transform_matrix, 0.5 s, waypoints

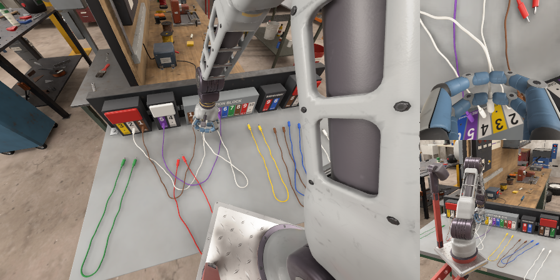R 632 347 92, -1 9 -100, -15 98 9, 0, tips 18 -7 130, 18 6 130, -18 10 129, -18 -11 129. Base. Head 16 55. Camera 243 210 594, 55 16 -82, 28 -96 0
matrix: -0.988 -0.154 -0.006 0.632 -0.154 0.984 0.087 0.347 -0.008 0.087 -0.996 0.092; gripper: 0.000; thumb: 0.018 -0.007 0.130; index: 0.018 0.006 0.130; middle: -0.018 0.010 0.129; ring: -0.018 -0.011 0.129
base: 0.000 0.000 0.000
head: 0.282 0.962

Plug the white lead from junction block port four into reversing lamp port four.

matrix: -0.925 -0.377 -0.039 0.570 -0.379 0.914 0.144 0.456 -0.018 0.148 -0.989 0.075; thumb: 0.018 0.011 0.115; index: 0.018 -0.021 0.107; middle: -0.018 -0.016 0.109; ring: -0.018 0.016 0.108
